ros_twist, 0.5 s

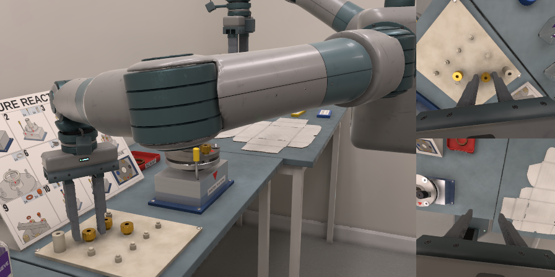R 474 -132 268, 0 0 -100, 0 -100 0, 70. L 565 460 30, 0 0 -100, 56 83 0, 38. Base. Camera 42 1028 414, 40 -88 -27, -91 -41 -2

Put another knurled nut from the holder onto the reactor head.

right_twist: {linear: {x: 0.000, y: 0.000, z: 0.000}, angular: {x: 0.00, y: 0.00, z: 0.00}}
right_gripper: {position: 0.070}
left_twist: {linear: {x: 0.001, y: 0.000, z: -0.006}, angular: {x: 0.00, y: 0.00, z: 0.01}}
left_gripper: {position: 0.038}
cmd_vel: {linear: {x: 0.000, y: 0.000}, angular: {z: 0.000}}
